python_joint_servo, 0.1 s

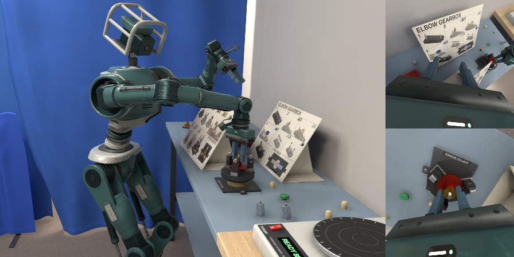R joints 101 20 -110 72 -75 78 165, 555 -112 114, 0 0 -100, -89 45 0, 30. L joints 78 65 -33 125 -101 99 41, 443 279 367, 70 -12 -70, -17 -99 1, 50. Torso joints 403. Base. Camera 906 -1562 580, -34 91 -23, 93 36 3
right.servo_j([1.763, 0.356, -1.918, 1.252, -1.305, 1.367, 2.872])
right.gripper.move(0.030)
left.servo_j([1.360, 1.127, -0.573, 2.177, -1.764, 1.727, 0.718])
left.gripper.move(0.050)
torso.move(0.403)
base.move(0.000, 0.000, 0.000)

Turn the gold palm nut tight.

right.servo_j([1.763, 0.353, -1.919, 1.249, -1.306, 1.372, 2.864])
right.gripper.move(0.037)
left.servo_j([1.359, 1.128, -0.573, 2.177, -1.764, 1.726, 0.718])
